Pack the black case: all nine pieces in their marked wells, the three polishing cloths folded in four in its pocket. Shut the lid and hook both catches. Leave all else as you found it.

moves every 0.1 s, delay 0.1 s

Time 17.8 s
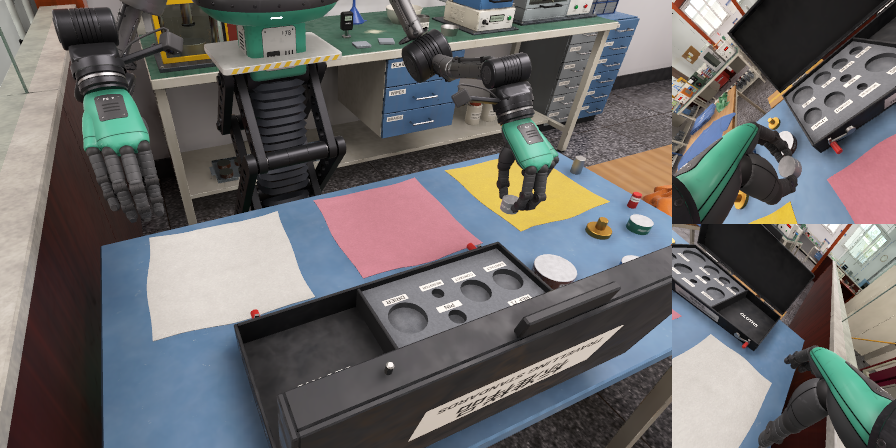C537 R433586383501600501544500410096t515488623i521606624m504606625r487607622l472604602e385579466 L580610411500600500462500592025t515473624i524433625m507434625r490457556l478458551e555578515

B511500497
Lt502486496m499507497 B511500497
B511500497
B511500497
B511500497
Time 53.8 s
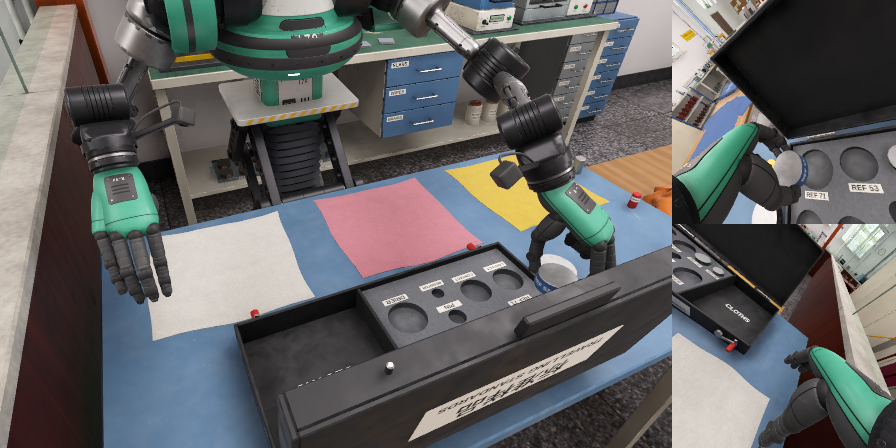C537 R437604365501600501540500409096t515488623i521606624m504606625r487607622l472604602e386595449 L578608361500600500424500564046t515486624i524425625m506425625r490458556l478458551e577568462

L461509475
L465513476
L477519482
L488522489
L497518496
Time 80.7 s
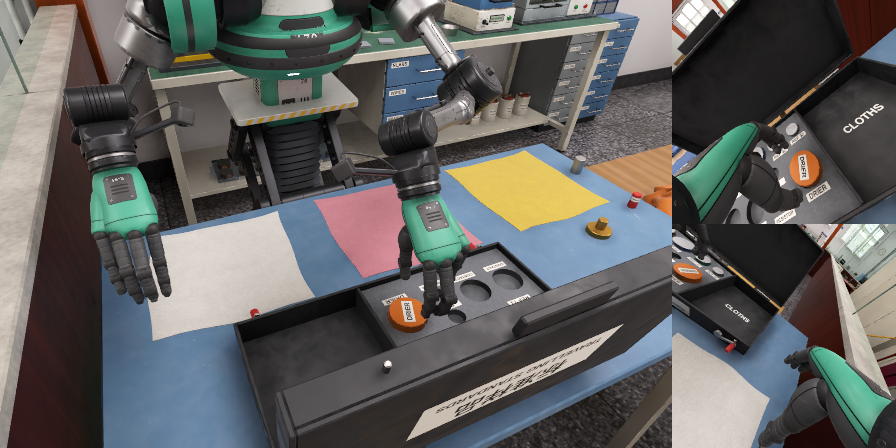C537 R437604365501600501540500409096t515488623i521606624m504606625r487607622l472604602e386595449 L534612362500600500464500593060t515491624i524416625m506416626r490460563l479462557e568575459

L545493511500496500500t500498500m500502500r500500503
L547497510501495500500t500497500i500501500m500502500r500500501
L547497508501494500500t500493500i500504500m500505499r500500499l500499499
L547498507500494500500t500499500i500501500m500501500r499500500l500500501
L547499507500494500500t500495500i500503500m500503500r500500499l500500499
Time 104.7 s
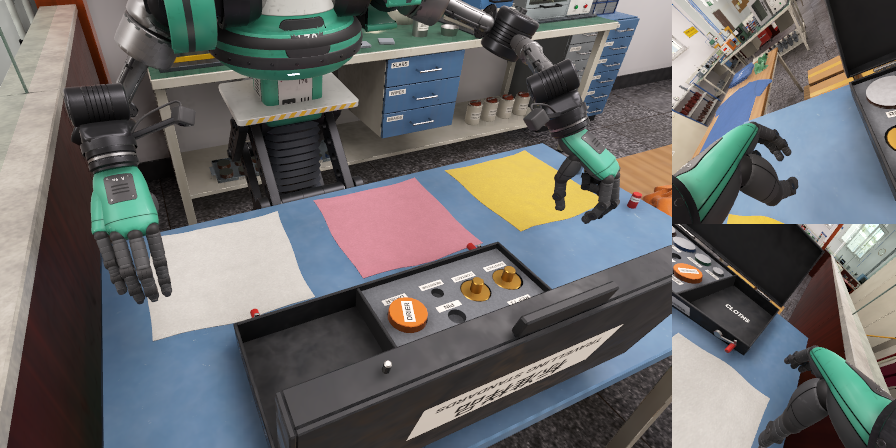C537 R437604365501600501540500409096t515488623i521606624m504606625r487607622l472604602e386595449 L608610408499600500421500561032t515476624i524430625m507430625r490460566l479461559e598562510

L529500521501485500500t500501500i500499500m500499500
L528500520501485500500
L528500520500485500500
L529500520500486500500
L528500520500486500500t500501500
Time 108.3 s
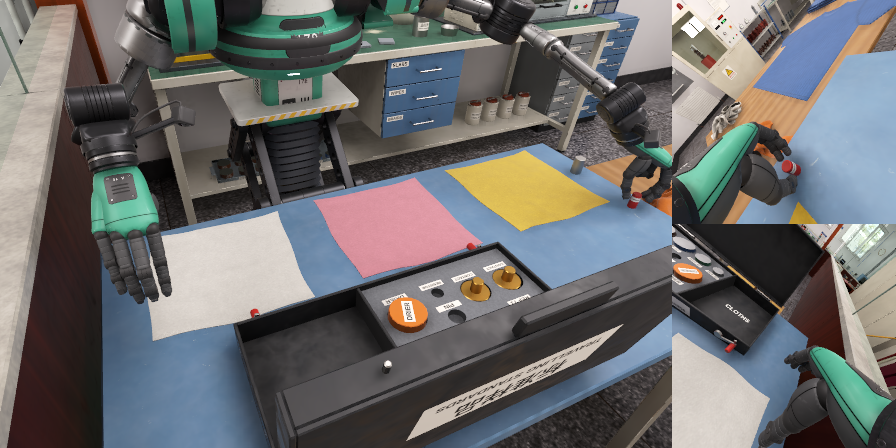C537 R437604365501600501540500409096t515488623i521606624m504606625r487607622l472604602e386595449 L663629447500600500400500505031t515475624i524429626m506430625r490460566l479461559e598557520

hold
hold
Lt500496500i500504500m500503500
Lt500494500i500506500m500505500
Li500506500m500506500
Lt500495500i500506500m500506500
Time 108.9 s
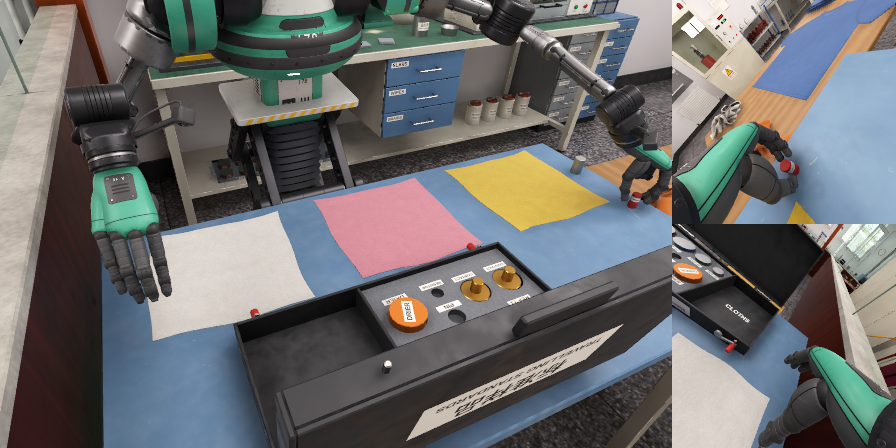C537 R437604365501600501540500409096t515488623i521606624m504606625r487607622l472604602e386595449 L663629447500600500400500505026t515473625i524434626m506432626r490460566l479461560e598557520

Lt500495500i500506500m500506500
Lt500495500i500506500m500506500
Lt500495500i500506500m500506500
Lt500500499i500501499m500506499
Lt500495499i499504499m500502499
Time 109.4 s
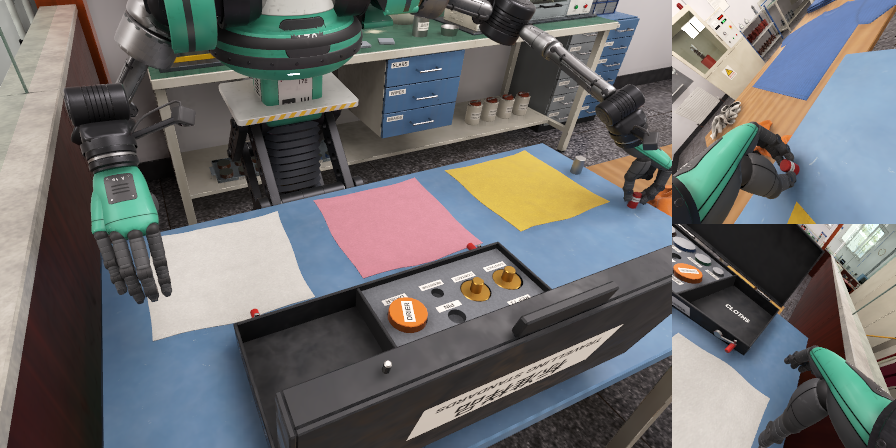C537 R437604365501600501540500409096t515488623i521606624m504606625r487607622l472604602e386595449 L663629447500600500400500505012t515468625i524441626m507441626r490460566l479461560e598557520

Lt501489497i499505498m500503498r500500499l500500499
Lt501486496i499506498r500500497l501500497
Lm499504498
Li498507498m499505498r500500497l501499497
Lr500500497l501499497
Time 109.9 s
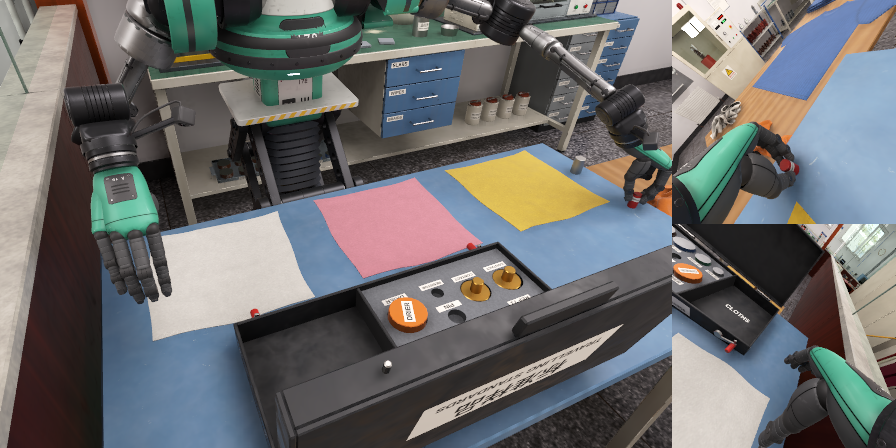C537 R437604365501600501540500409096t515488623i521606624m504606625r487607622l472604602e386595449 L663629447500600500400500505010t515466624i525441626m507441626r490460563l479461557e598557520

Lt502489497
Lr500500497l500500498
Lr500500497l500500498
hold
Lr500499498l500499498
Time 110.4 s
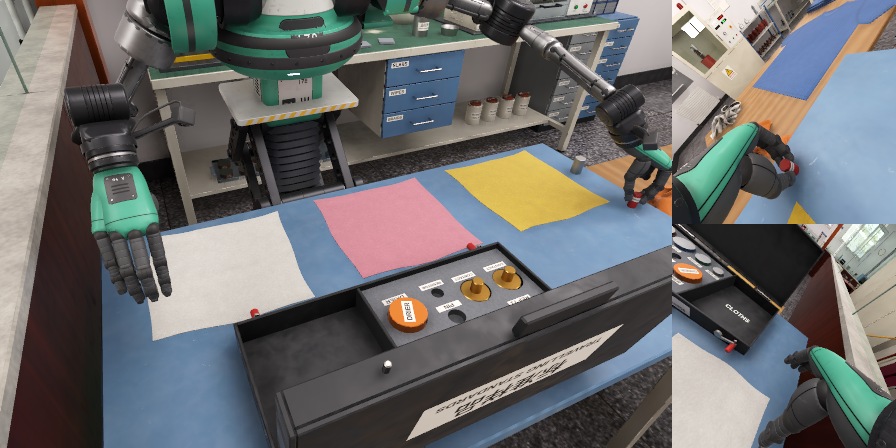C537 R437604365501600501540500409096t515488623i521606624m504606625r487607622l472604602e386595449 L663629447500600500400500505010t515467624i524441626m506442625r491460559l479460553e598557520

hold
L500497500
L500494500r499499499l500499499
L500489500
L499485500
L498479499i499508497r500499499
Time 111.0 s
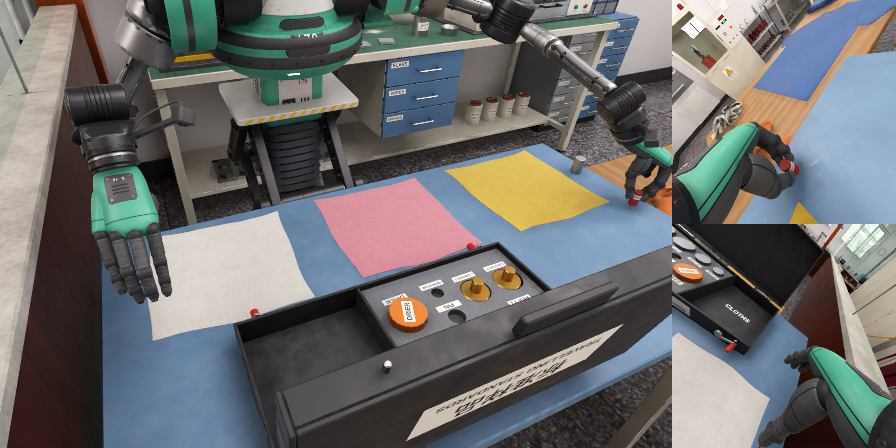C537 R437604365501600501540500409096t515488623i521606624m504606625r487607622l472604602e386595449 L663627447500600500400500505010t515467624i524441626m506442625r490459557l478459551e598556520

L495475497
L489472493
L481472489500501500500
L472475484501504500500
L466481480501507501500t502487496r500499500
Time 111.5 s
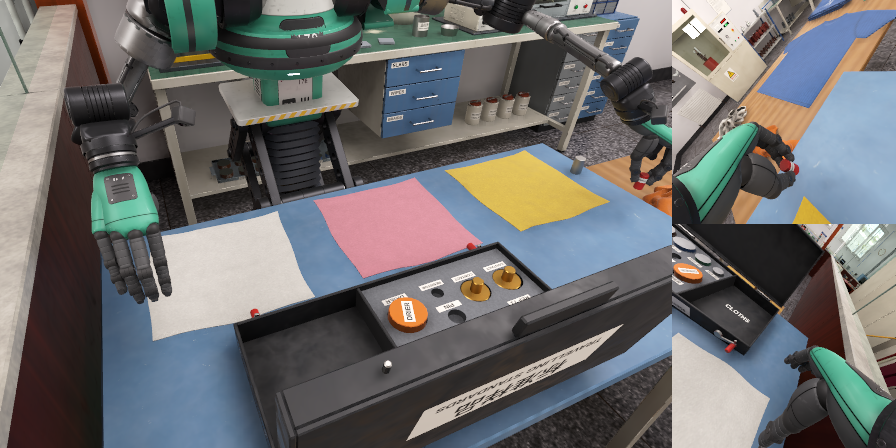C537 R437604365501600501540500409096t515488623i521606624m504606625r487607622l472604602e386595449 L657613443501600500400501506010t515467624i525442626m506442625r490458556l478458551e599550523

L463486478500509501500t503485495i498508497m500506497
L461489477500510500500t503484495i497509497
L461492477500511500500m500507497
L460493476500512500500m500506497
L460495476500513501500
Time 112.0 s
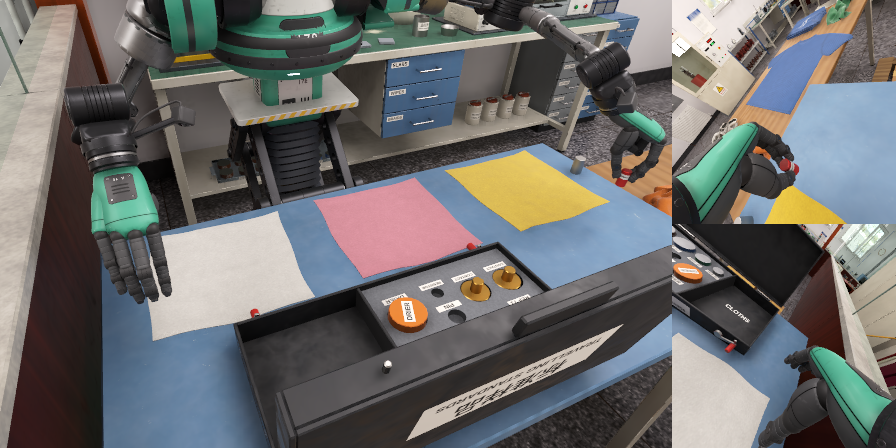C537 R437604365501600501540500409096t515488623i521606624m504606625r487607622l472604602e386595449 L640608433501600500402501521010t515466624i524441626m506442625r490457556l478458551e599550522

L460496476500514501500e500506493
L460497477500514500500t502487496m500505498e500506491
L460497477500514500500t502489497i499508497m500504498
L460498476500515501500
L461498476500515501500
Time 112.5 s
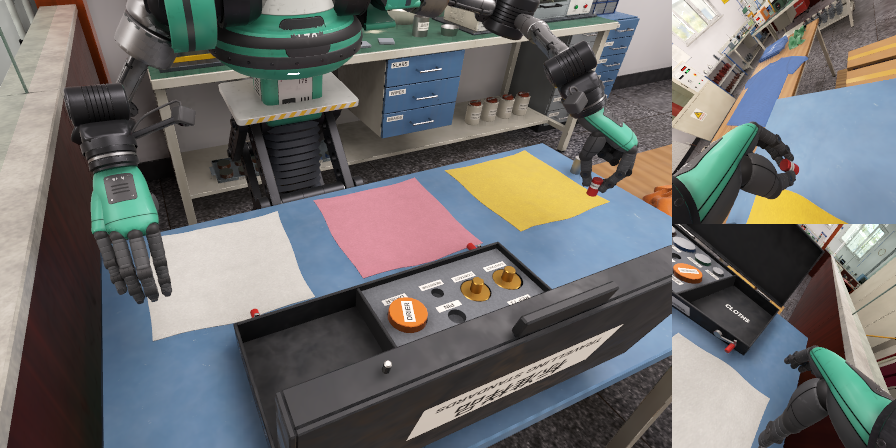C537 R437604365501600501540500409096t515488623i521606624m504606625r487607622l472604602e386595449 L619606421501600501410500544010t515466624i524441626m506442625r490457556l478458551e599555517

L461498476499515500500
L460498477499515500500
L460499477500515500500
L460499476500515500500
L460500476500514500500
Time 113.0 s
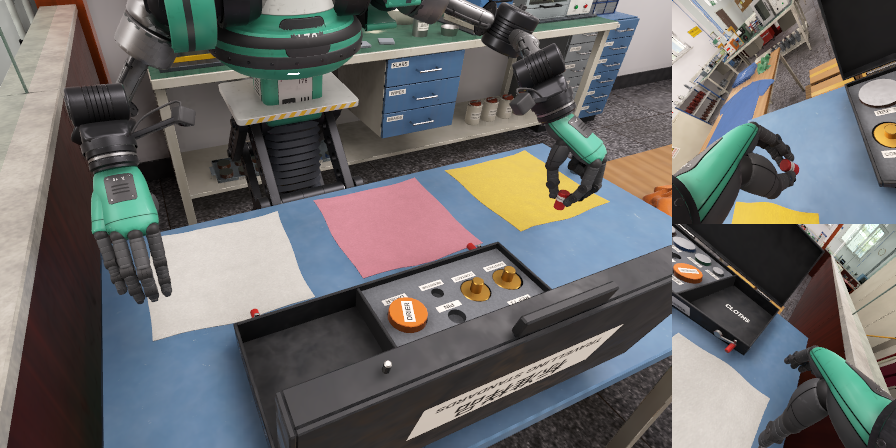C537 R437604365501600501540500409096t515488623i521606624m504606625r487607622l472604602e386595449 L598605409500600500425500567010t515467625i524442626m506442625r490457556l478458551e597562509

L460500476500514500500
L460500476500513501500e493511474
L461501476500513501500e492509474
L461501476499512500500e490510474
L460501476499511500500e488511473
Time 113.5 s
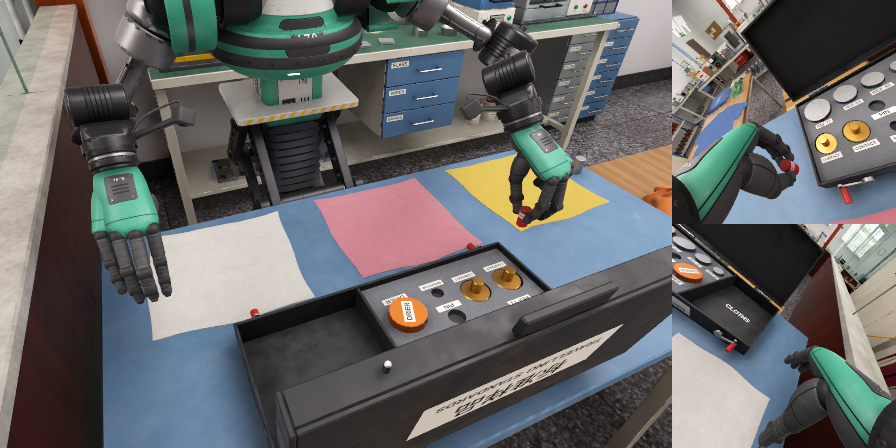C537 R437604365501600501540500409096t515488623i521606624m504606625r487607622l472604602e386595449 L575606395500600501446499584010t515467625i524442626m506442625r490457556l478458551e592570493

L460502476500510500500e486511471
L461503476500509500500e485509470
L462504475499506500500
L462506476
L464507477500501500500
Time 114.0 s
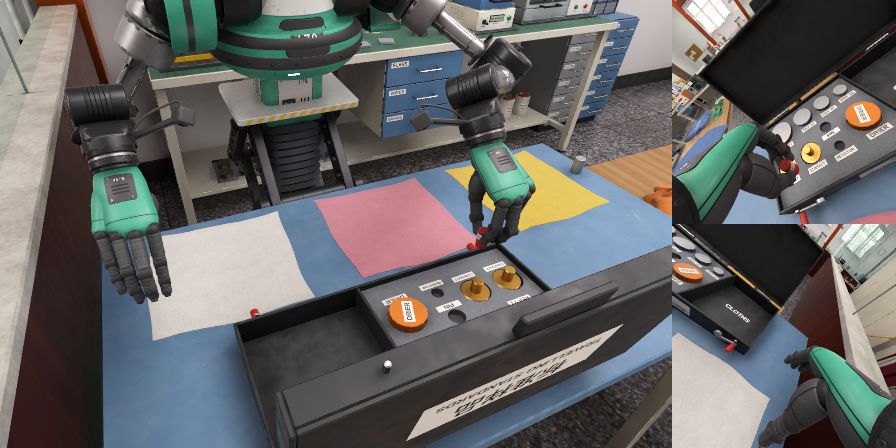C537 R437604365501600501540500409096t515488623i521606624m504606625r487607622l472604602e386595449 L557607383500600500459500591010t515467625i524442626m506442625r490457556l478458551e586574480

L469510479
L476513482
L483517487
L491517492
L496516496
